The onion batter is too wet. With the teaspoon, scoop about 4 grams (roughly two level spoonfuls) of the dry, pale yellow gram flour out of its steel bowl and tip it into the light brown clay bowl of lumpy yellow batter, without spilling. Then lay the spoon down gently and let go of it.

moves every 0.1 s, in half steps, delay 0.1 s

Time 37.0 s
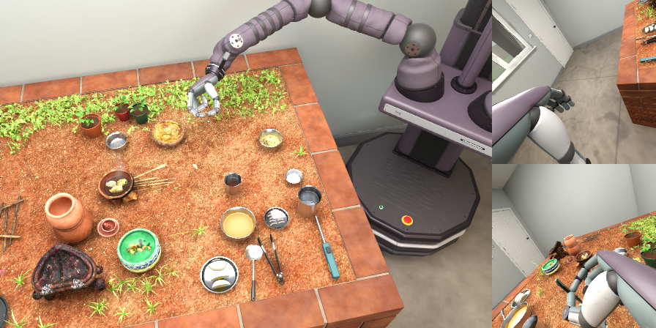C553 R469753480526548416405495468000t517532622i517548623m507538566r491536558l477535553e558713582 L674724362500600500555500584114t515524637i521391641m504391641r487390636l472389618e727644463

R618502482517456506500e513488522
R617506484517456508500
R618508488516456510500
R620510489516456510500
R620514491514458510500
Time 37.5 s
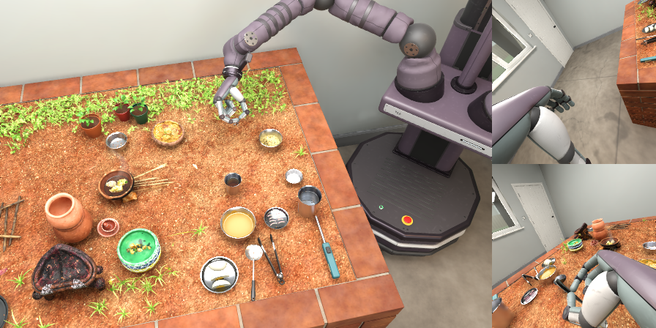C553 R495755477547560435421496439000t517532622i517548624m507538565r491536557l477536552e562710587 L674724362500600500555500584114t515524637i521391641m504391641r487390636l472389618e727644463

R619514493514458512500
R616516496512460511500e511490515
R612516499512460511500e511494515
R605518501510464511500e509494513
R598518502507466512500
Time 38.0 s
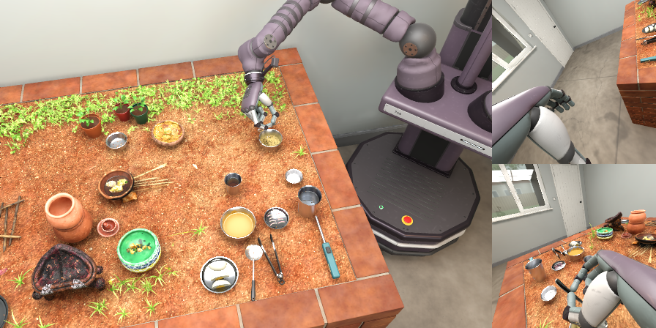C553 R518759477557569456441497420000t517532622i517548624m507538565r491536557l477536552e564707590 L674724362500600500555500584114t515524637i521391641m504391641r487390636l472389618e727644463

R576514502506474510500
R545506503
R516500502
R504498501500498500500
hold
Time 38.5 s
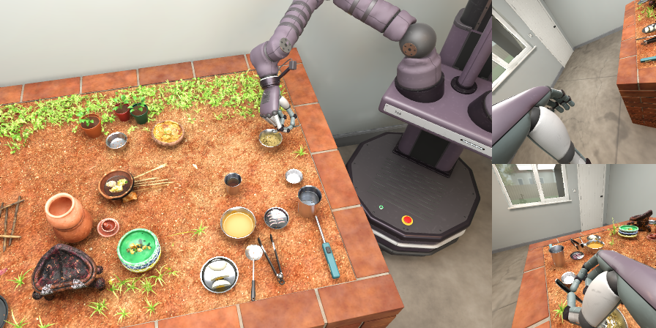C553 R532762478559574468455498411000t517532622i517548624m507538565r491536557l477536552e566705591 L674724362500600500555500584114t515524637i521391641m504391641r487390636l472389618e727644463

R502498500
R502506500
R502520500499500498500
R500532498
R500536498
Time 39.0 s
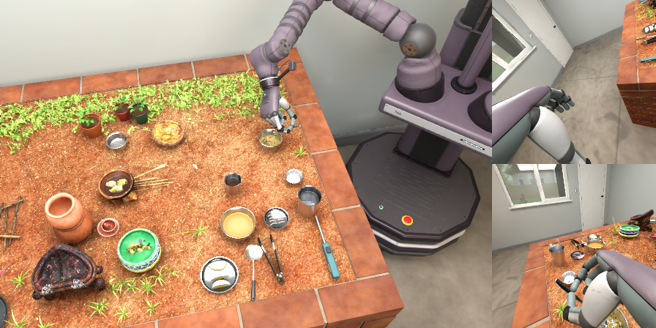C553 R532764478560574468456498410000t517532622i517548624m507538565r491536557l477536552e565706591 L674724362500600500555500584114t515524637i521391641m504391641r487390636l472389618e727644463

R502532499500500498500
R504530501
R504524501501502502500
R502518500503504505500
R502514500504508509500
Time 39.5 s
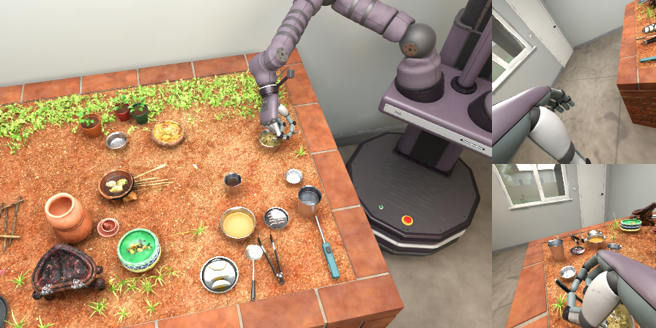C553 R532772478560573468455498411000t517532622i517548624m507538565r491536557l477536552e564710591 L674724362500600500555500584114t515524637i521391641m504391641r487390636l472389618e727644463

R500512500507512512500
R499510498511516515500
R497508497513516516500
R497508497513516516500
R495508495511518515500
